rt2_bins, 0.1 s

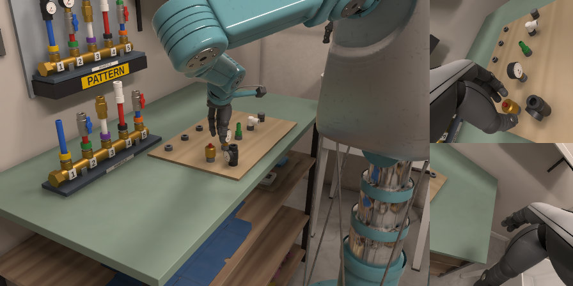R 378 -293 261, 0 0 -100, 100 0 0, 96, tips 15 -12 123, 21 106 124, 4 106 125. L 334 276 100, 0 0 -100, -91 42 0, 33, tips 15 -23 124, 21 -70 125, 4 -71 125. Base. Camera -410 901 529, 70 -57 -42, -64 -77 -1

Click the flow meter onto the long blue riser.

0 128 128 128 128 128 128 0 128 128 128 128 128 128 128 128 128 124 122 126 128 128 125 168 128 128 128 128 128 128 128 128 128 128 128 128
